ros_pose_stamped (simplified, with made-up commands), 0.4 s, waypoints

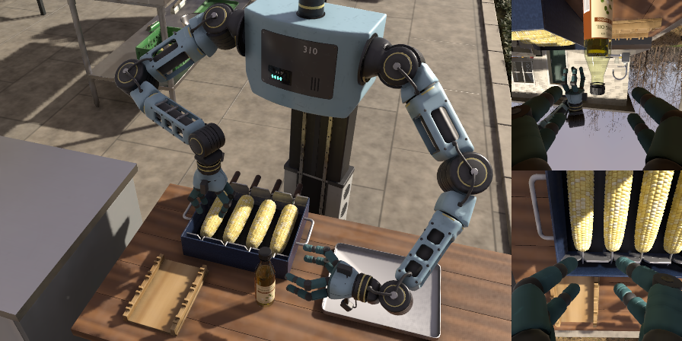R 327 -133 166, 0 0 -100, -23 97 0, 43, tips 19 -30 131, 19 30 131, -19 30 131, -19 -30 131. L 415 167 181, 1 -99 -12, 100 1 1, 80, tips 19 48 131, 19 -48 131, -19 -48 131, -19 48 131. Base. Camera 1092 431 1068, -67 -38 -64, -48 87 -1
right_pose: {position: {x: 0.3267, y: -0.1325, z: 0.1660}, orientation: {x: -0.117, y: 0.993, z: 0.002, w: 0.001}}
right_gripper: {position: 0.0434}
right_thumb: {thumb_x: 0.0187, thumb_y: -0.0297, thumb_z: 0.1313}
right_index: {index_x: 0.0186, index_y: 0.0299, index_z: 0.1310}
right_middle: {middle_x: -0.0186, middle_y: 0.0295, middle_z: 0.1309}
right_ring: {ring_x: -0.0186, ring_y: -0.0297, ring_z: 0.1314}
left_pose: {position: {x: 0.4146, y: 0.1672, z: 0.1815}, orientation: {x: 0.528, y: 0.532, z: -0.464, w: 0.472}}
left_gripper: {position: 0.0801}
left_thumb: {thumb_x: 0.0186, thumb_y: 0.0484, thumb_z: 0.1306}
left_index: {index_x: 0.0186, index_y: -0.0479, index_z: 0.1312}
left_middle: {middle_x: -0.0186, middle_y: -0.0479, middle_z: 0.1309}
left_ring: {ring_x: -0.0186, ring_y: 0.0479, ring_z: 0.1311}
base: {forward: 0.0000, left: 0.0000, turn_left: 0.000}

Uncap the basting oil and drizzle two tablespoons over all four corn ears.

right_pose: {position: {x: 0.4752, y: -0.1181, z: 0.2128}, orientation: {x: -0.123, y: 0.992, z: 0.002, w: 0.001}}
right_gripper: {position: 0.0437}
right_thumb: {thumb_x: 0.0187, thumb_y: -0.0294, thumb_z: 0.1312}
right_index: {index_x: 0.0186, index_y: 0.0292, index_z: 0.1312}
right_middle: {middle_x: -0.0186, middle_y: 0.0291, middle_z: 0.1308}
right_ring: {ring_x: -0.0186, ring_y: -0.0296, ring_z: 0.1316}
left_pose: {position: {x: 0.4155, y: 0.1672, z: 0.1521}, orientation: {x: 0.528, y: 0.531, z: -0.464, w: 0.473}}
left_gripper: {position: 0.0804}
left_thumb: {thumb_x: 0.0186, thumb_y: 0.0486, thumb_z: 0.1306}
left_index: {index_x: 0.0186, index_y: -0.0483, index_z: 0.1311}
left_middle: {middle_x: -0.0186, middle_y: -0.0476, middle_z: 0.1308}
left_ring: {ring_x: -0.0186, ring_y: 0.0483, ring_z: 0.1311}
base: {forward: 0.0000, left: -0.0003, turn_left: 0.000}
